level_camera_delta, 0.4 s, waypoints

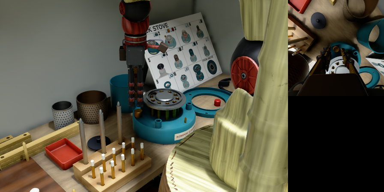R -28 438 830, -1 100 1, 0 -1 100, 36. Camera 564, 0 46 89, 100 1 0

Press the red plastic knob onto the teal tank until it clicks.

R526449514499505500500
